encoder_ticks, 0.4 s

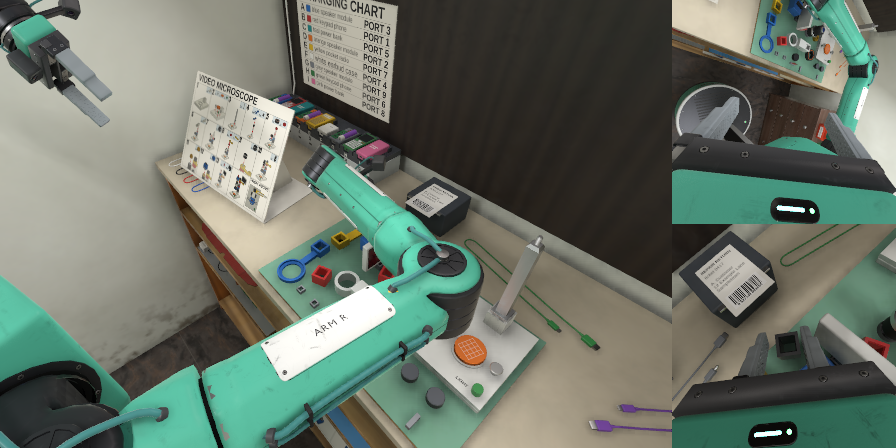R joints 87 29 -94 87 -134 102 112, 726 -241 86, 40 -58 -71, -82 -57 0, 41. L joints 104 57 -57 122 -54 80 -110, 405 146 406, 13 -64 -76, -17 -77 62, 110. Torso joints 585. Camera 132 -470 651, 62 40 -68, 52 -85 -3
3037,2376,976,3043,523,3212,3319,41,3236,2701,1398,3442,1428,2963,799,110,585

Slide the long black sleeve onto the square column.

3032,2377,977,3045,518,3210,3318,41,3236,2701,1398,3440,1429,2964,799,110,585
